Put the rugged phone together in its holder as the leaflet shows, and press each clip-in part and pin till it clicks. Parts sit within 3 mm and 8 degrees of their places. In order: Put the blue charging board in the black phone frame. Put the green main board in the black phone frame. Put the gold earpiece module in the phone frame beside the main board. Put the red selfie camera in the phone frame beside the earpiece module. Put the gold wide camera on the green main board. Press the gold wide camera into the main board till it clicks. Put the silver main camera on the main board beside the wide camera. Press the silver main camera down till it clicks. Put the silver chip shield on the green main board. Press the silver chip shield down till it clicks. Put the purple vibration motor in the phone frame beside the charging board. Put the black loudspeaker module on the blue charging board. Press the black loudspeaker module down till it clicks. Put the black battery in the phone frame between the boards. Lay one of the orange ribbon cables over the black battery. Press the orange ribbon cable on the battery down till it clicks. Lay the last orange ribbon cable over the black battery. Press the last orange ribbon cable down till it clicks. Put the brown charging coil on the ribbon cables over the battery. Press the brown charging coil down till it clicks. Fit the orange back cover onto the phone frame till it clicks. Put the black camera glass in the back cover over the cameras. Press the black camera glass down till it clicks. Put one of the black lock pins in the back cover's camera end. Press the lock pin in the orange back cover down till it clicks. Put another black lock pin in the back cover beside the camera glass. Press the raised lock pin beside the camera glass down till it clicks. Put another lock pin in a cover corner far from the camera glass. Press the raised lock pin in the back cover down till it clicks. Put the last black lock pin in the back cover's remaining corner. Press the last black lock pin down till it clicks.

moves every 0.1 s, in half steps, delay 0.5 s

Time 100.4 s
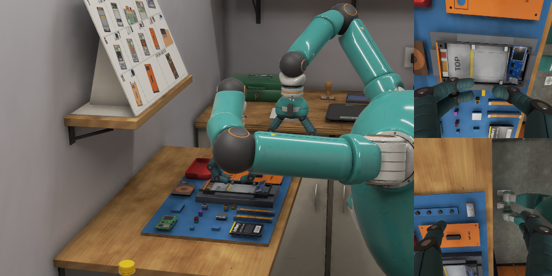C517 R556649708500600500597500475126t500425646i512574647m488574647e600570765 L506657656501600499597498475028t500523629i512478631m488478631e512610583

L446528485
L469528492
L489522496
L498512499501500503500
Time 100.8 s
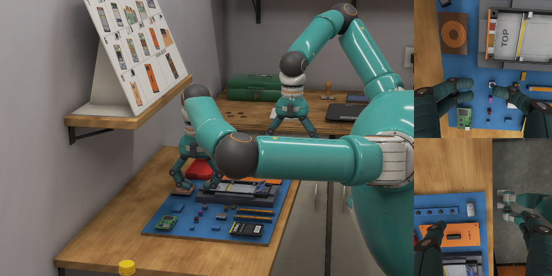C517 R556649708500600500597500475126t500425646i512574647m488574647e600570765 L486660650498600500597502474028t500523629i512478631m488478631e512612580

L502506501
L502504501
hold
hold
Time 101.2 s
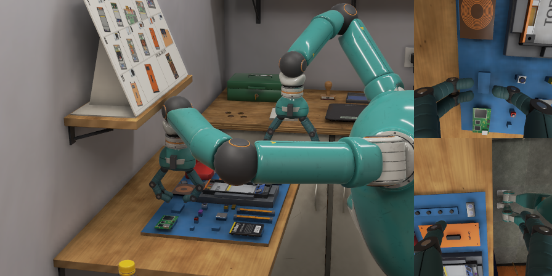C517 R556649708500600500597500475126t500425646i512574647m488574647e600570765 L478665648496600500597504474028t500523629i512478631m488478631e512614580

hold
hold
L511480506
L525460514
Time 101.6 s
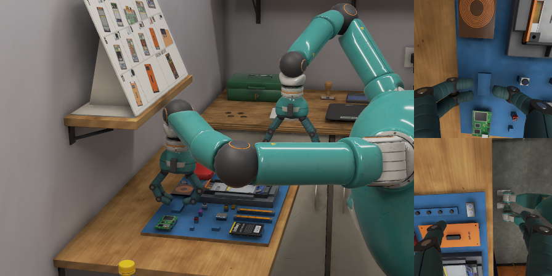C517 R556649708500600500597500475126t500425646i512574647m488574647e600570765 L478666648495600501597505474028t500523629i512478631m488478631e512615579

L554452530499500502500
L581460542499500502500
L598470554
L609480560499500502500
L613490561501500503500
L611498560e494486557
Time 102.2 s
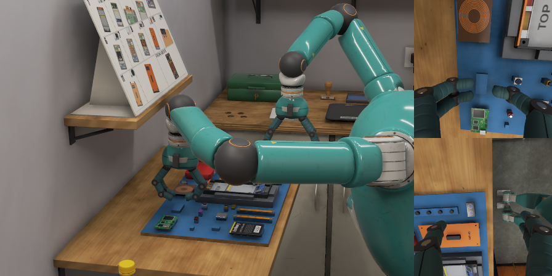C517 R556649707500600500597500475126t500425646i512574647m488574647e600570765 L482661650495600501597505475028t500523629i512478631m488478631e512612580

L606504557500500500500e496486566
L597510552500500500500e498492566
L575518541502500501500
L550522528
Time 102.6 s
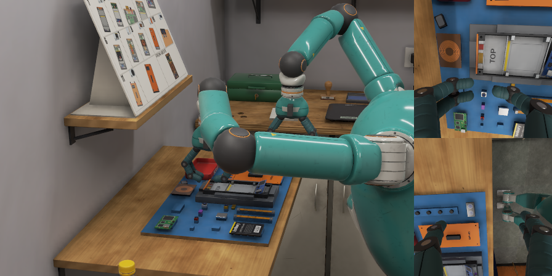C517 R556649708500600500597500475126t500425646i512574647m488574647e600570765 L507655663492600501596508474028t500523629i512478631m488478631e511609588

L525522514
L507514504
L500510500
hold
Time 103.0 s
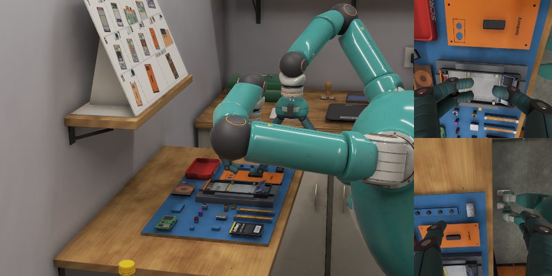C517 R556649708500600500597500475126t500425646i512574647m488574647e600569765 L526656673491600501596509474028t500523629i512478631m488478631e510607602

L500502500
hold
hold
hold
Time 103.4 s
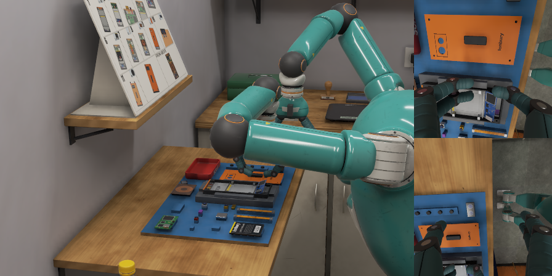C517 R556649708500600500597500475126t500425646i512574647m488574647e600570765 L531661676491600502596509474028t500523629i512478631m488478631e510609604

hold
L499504497
L499508497497502501500
L499508497
L499504497500500500500
L497502495
L498500493
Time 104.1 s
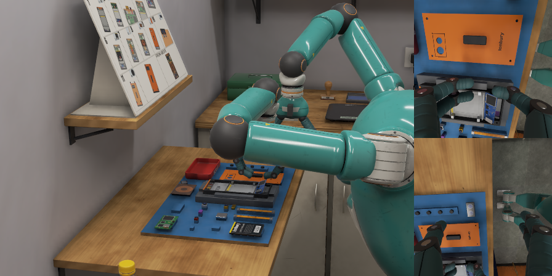C517 R556649708500600499597500475126t500425646i512574647m488574647e600570765 L531661676491600502596509474028t500523629i512478631m488478631e510609604

hold
L499500496
hold
hold
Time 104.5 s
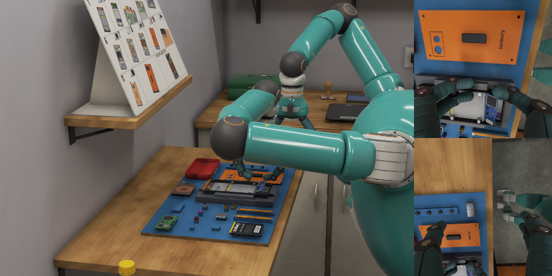C517 R556649708500600499597500475126t500425646i512574647m488574647e600570765 L530662675491600501596509474028t500523629i512478631m488478631e510610604

L499498502
L501498504
L501496504
L501494503
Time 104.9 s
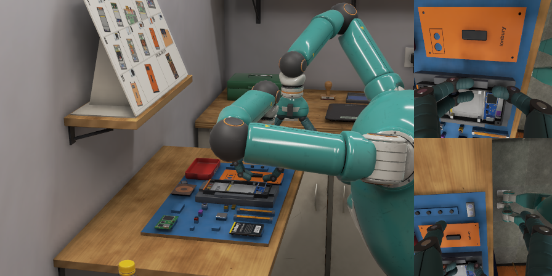C517 R556649708500600499597500475126t500425646i512574647m488574647e600570765 L530662674491600501596509474028t500523629i512478631m488478631e510610603

hold
hold
hold
hold
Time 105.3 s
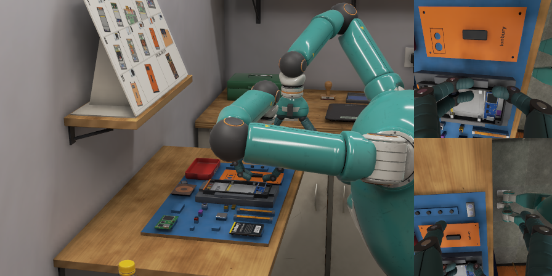C517 R556649708500600500597500475126t500425646i512574647m488574647e600570765 L530662675491600501596509474028t500523629i512478631m488478631e510609603

hold
L505498491
L511498485
L512500481
L508504482
L504506487
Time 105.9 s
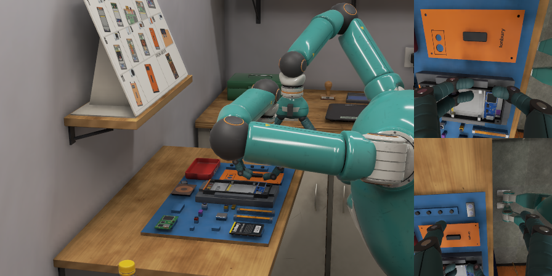C517 R556649708500600500597500475126t500425646i512574647m488574647e600570765 L530661675491600501596509474028t500523629i512478631m488478631e510609603

L501506492
L499504497
L498502499
L497500501
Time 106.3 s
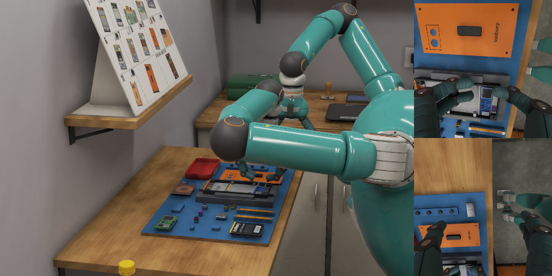C517 R556649707500600499597500475126t500425646i512574647m488574647e600570765 L532661671491600501596509474028t500523629i512478631m488478631e510609600

L496500501
L496500501
L496500501
L496500501
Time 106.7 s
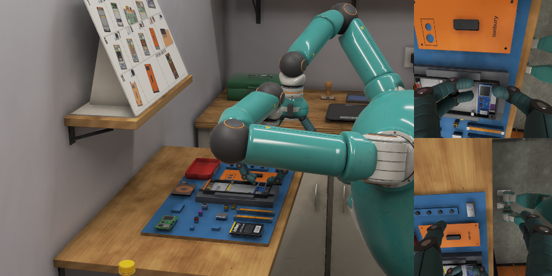C517 R556649708500600499597500475126t500425646i512574647m488574647e600570765 L532662670491600501596509474028t500523629i512478631m488478631e510610599

hold
L497500501
hold
hold
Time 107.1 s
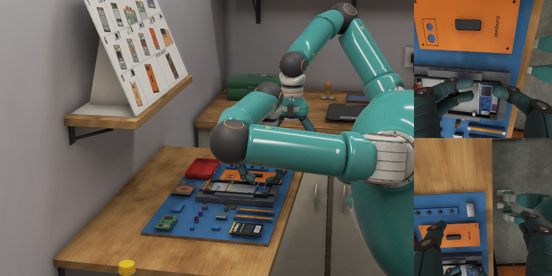C517 R556649708500600500597500475126t500425646i512574647m488574647e600570765 L531662670491600501596509474028t500523629i512478631m488478631e510610599

hold
L503498499
L503494499
L506492495
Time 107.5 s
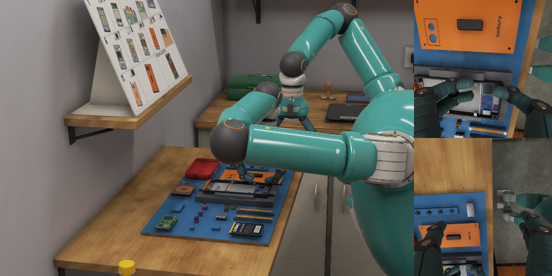C517 R556649708500600500597500475126t500425646i512574647m488574647e600570765 L531662671491600501596509474028t500523629i512478631m488478631e510610599

L507492492
L506494494
L503498497
hold
hold
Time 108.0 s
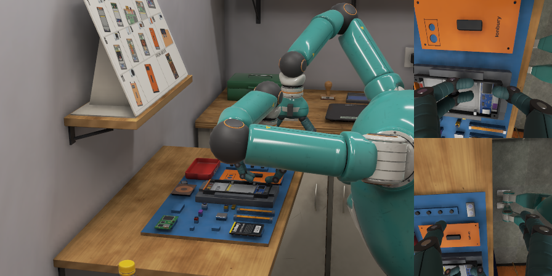C517 R556649708500600500597500475126t500425646i512574647m488574647e600570765 L532661670491600501596509474028t500523629i512478631m488478631e510609599

hold
L487484489t500508500i500493500m500492500
L467470477
L444470459t500506501i500494500
L424478442t500502500
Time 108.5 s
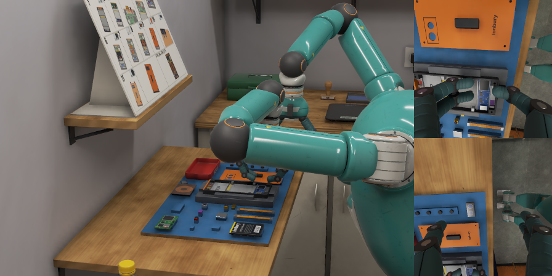C517 R556649708500600500597500475126t500425646i512574647m488574647e600570765 L532660669491600501596509474028t500523629i512478631m488478631e510609598

L407486431499500497500e515498419
L398494426e519500420
L396500425
L396506425501500498500
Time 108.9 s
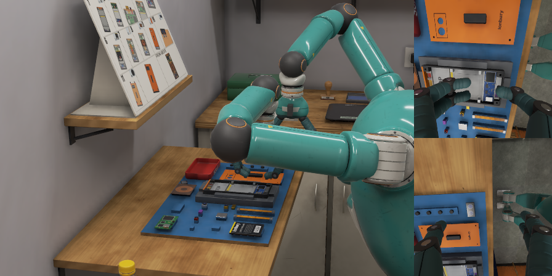C517 R556649708500600499597500475126t500425646i512574647m488574647e600570765 L526656665491600501596509474041t500530630i512472631m488471631e511607591

L396512425499500497500
L398518424
L407524431498500499500
L416528440
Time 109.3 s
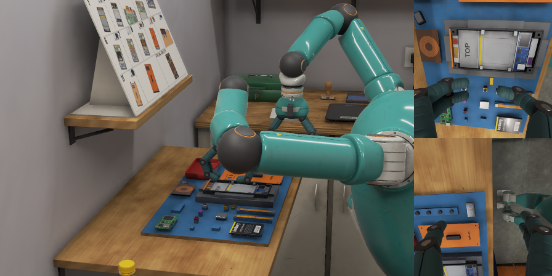C517 R556649708500600499597500475126t500425646i512574647m488574647e600570765 L501654647493600501596507474043t500530629i512471631m488470631e515608574

L437534455
L461536471
L481528488
L495518496500498500500
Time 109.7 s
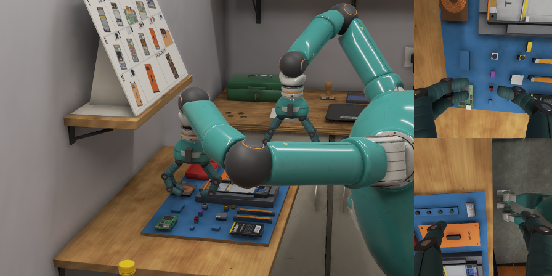C517 R556649707500600499597500475126t500425646i512574647m488574647e600570765 L480659632496600501596504474043t500530629i512471631m488470631e518611566

L499510502
L501506503
hold
L500500500
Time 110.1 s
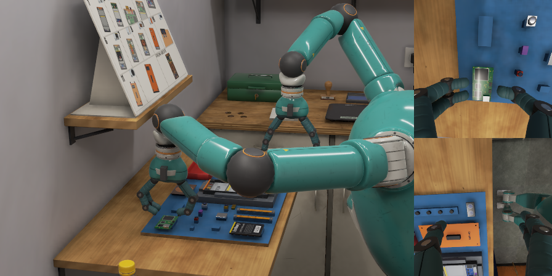C517 R556649707500600500597500475126t500425646i512574647m488574647e600570765 L472665626495600500596505474043t500530629i512471631m488470631e518615564

hold
hold
L500500500
hold
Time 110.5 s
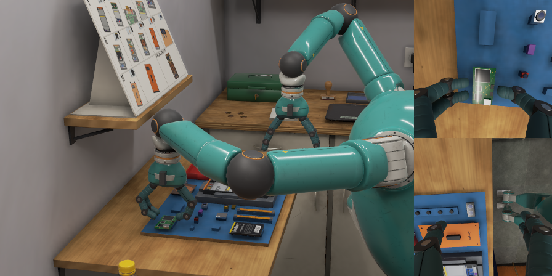C517 R556649708500600500597500475126t500425646i512574647m488574647e600570765 L473666626495600500597505475043t500530629i512471631m488470631e518615564

hold
L500504500501502498500
L498510499499502496500
L497512501
L500512500501500498500
L500508500
L500504500
hold
Lt500494500i500504500m500504500
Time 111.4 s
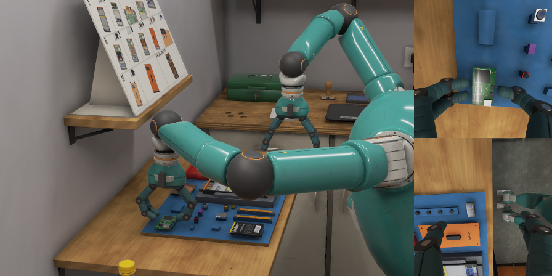C517 R556649708500600500597500475126t500425646i512574647m488574647e600570765 L472668626497600500596503474043t500530629i512471631m488470631e517616565

Lt500493500i500505500m500505500
Li500505500m500505500
Lt500502500i500505500m500505500
Li500502500m500505500
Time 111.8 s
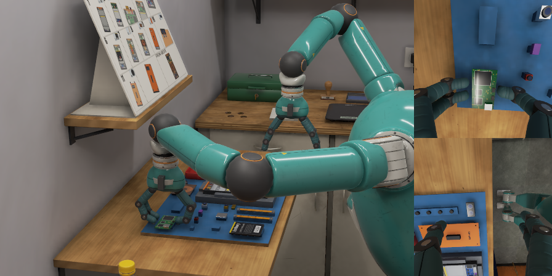C517 R556649708500600500597500475126t500425646i512574647m488574647e600570765 L472669626498600501596502474043t500530629i512471631m488470631e517617565

Lt500501499m500500499
Lt500497499i500501499m500500499
hold
Lt500497499i500502499m500502499
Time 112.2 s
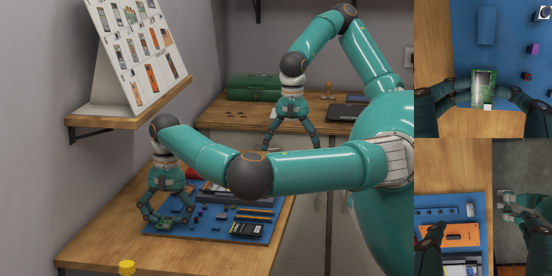C517 R556649707500600500597500475126t500425646i512574647m488574647e600570765 L473669626498600501596503474034t500526630i512476631m488475631e517617565

Lm500502500
hold
Li500502500m500502500
Lt500497500
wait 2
L500498500
L500492500499500502500
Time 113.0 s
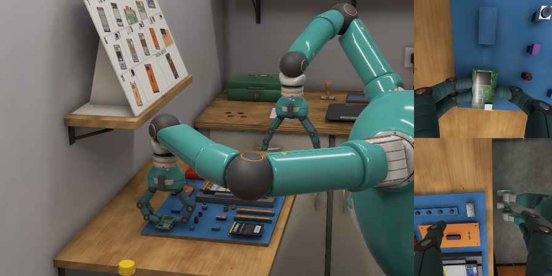C517 R556649708500600500597500475126t500425646i512574647m488574647e600570765 L472669626498600501596503474032t500526630i512477630m488477630e517617565

L506474506501500504500
L513458519e501476504
L530454543i500503499m500503499
L548456568
L559466584499500502500
L567476593
L572486598501500503500
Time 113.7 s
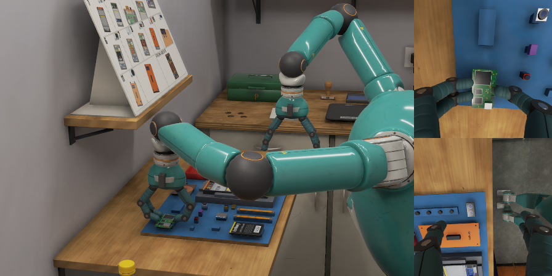C517 R556649707500600500597500475126t500425646i512574647m488574647e600570765 L473665627496600501596504474031t500526630i512478630m488477630e518614565

L572494598501500503500
L567504593501500503500e485490575
L560512582499500502500e488494570
L546516565t500496498i500502500
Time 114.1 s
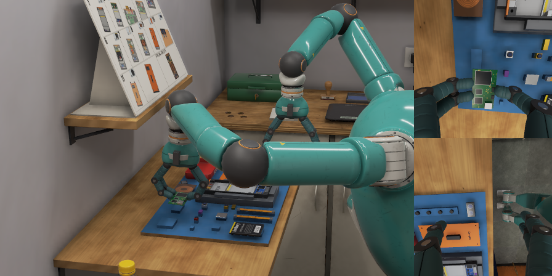C517 R556649708500600500597500475126t500425646i512574647m488574647e600570765 L486656645494600501596506474031t500526630i512478630m488478630e514611574

L532520544502500501500
L514520521
L505516506
L500510500500500500500
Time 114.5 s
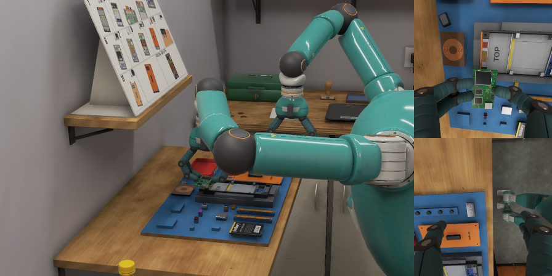C517 R556649708500600500597500475126t500425646i512574647m488574647e600570765 L499656663492600501596508474030t500526630i512479630m488478630e511609590

L500506500
hold
hold
hold
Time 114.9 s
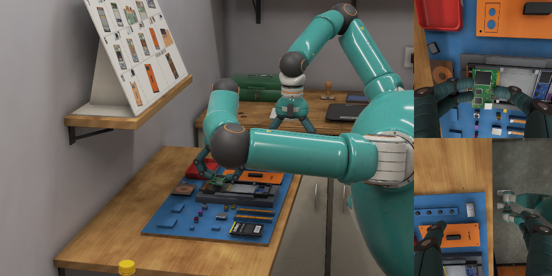C517 R556649707500600500597500475126t500425646i512574647m488574647e600570765 L505660671491600501596509474030t500525629i512478631m488478630e510611595

hold
hold
L500502500
L501504498502498501500
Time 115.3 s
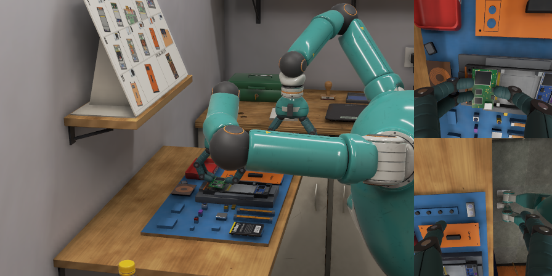C517 R556649708500600500597500475126t500425646i512574647m488574647e600570765 L505661671491600501596509474030t500525629i512478631m488478630e510612595

L501506498
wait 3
Lt500498500m500503499
hold
hold
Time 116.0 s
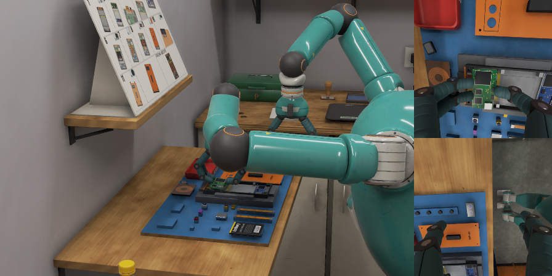C517 R556649708500600499597500475126t500425646i512574647m488574647e600570765 L505662670491600502596509475030t500525629i512478631m488478630e510612594

L500504500
L500506500
L500506500
L500504500
L500504500
Li500501500
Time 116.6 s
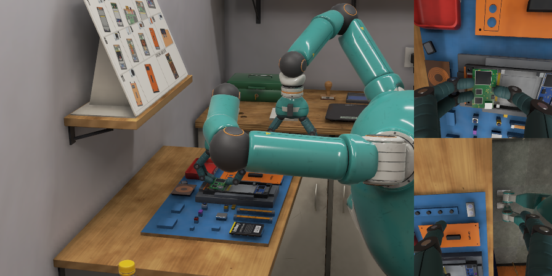C517 R556649708500600500597500475126t500425646i512574647m488574647e600570765 L505662670491600502596509475030t500525630i512479631m488479630e510612594

Lt500499500m500501500
Lt500501500i500499500m500499500
Lt500503500i500498500m500498500
Lt500504500i500496500m500496500
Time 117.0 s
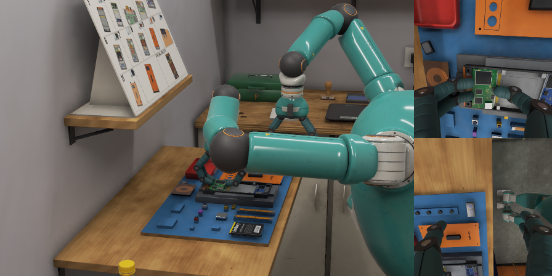C517 R556649708500600500597500475126t500425646i512574647m488574647e600570765 L505663670491600502596509475030t500525630i512479631m488479630e510613594

Lt500505500i500495500m500495500
Lt500505501i500494500m500494500
Lt500503500i500496500m500496500
Lt500500499
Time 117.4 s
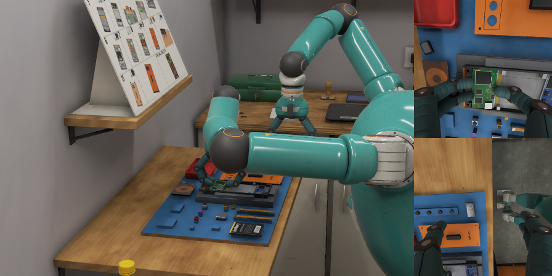C517 R556649708500600500597500475126t500425646i512574647m488574647e600570765 L505664670491600502596509475032t500527630i512478631m488478631e510613594

Lt500498499
hold
hold
hold
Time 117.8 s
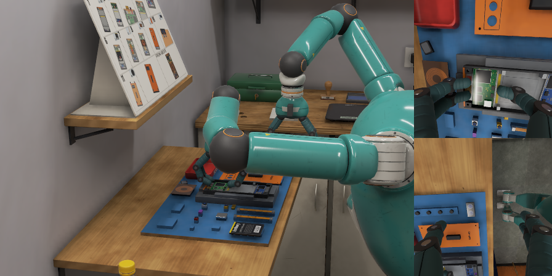C517 R556649708500600500597500475126t500425646i512574647m488574647e600570765 L505664670491600502596509475042t500530629i512472631m488471631e510613594

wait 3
R486494504503504499500 L501480498t500504501i500495501m500495501
R468492507503510499500 L501458496499500502500t500508507i500487513m500487513
R450494511500516500500e475510494 L501440484t500515515i500487514m500488514
R438500516500520500500e463528505 L502432467499500502500t500513514
R445506514502518501500e459536510 L502444442501498504500i500495505m500495505
R462510509502514501500e467534511 L504472422502496507500
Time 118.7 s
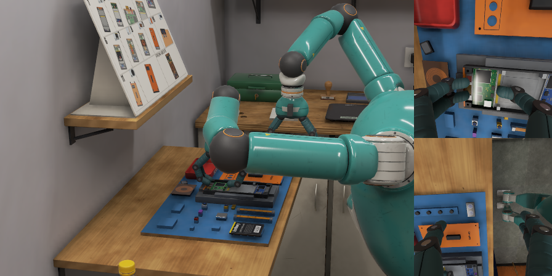C517 R555649708500600500597500474126t500425646i512574647m488574647e599570765 L505662670491600502596509475043t500530630i512471631m488471631e510612594

R480510504e481524509 L505514424502496507500
R494510500e492512506 L504548442500498506500t500500499
L502554467
L500548485
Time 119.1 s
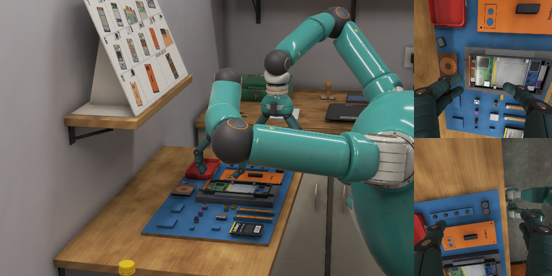C517 R543649711501600500593499462126t500425646i512574647m488574647e592574765 L505649663488599502596512476072t500546646i512457645m488457645e512606588

L499534496
L500520500
L499510502
L500506500
